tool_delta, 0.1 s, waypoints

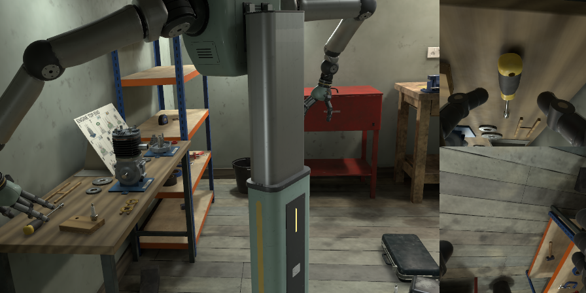R 418 393 1837, -23 96 13, -96 -21 -18, 117, tips 0 -68 145, 23 67 147, 0 67 147, -23 67 147. L -654 516 1172, 6 86 50, -99 -1 13, 47, tips 0 33 145, 23 -102 129, 0 -31 147, -23 -103 129. Base. Camera 596, -1 27 96, 100 5 0

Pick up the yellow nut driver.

R500499500500500500501t500499500i500499500m500500500r500499500 L496499509500500500499t500500500i500500500m500501500r500500500 B500500500
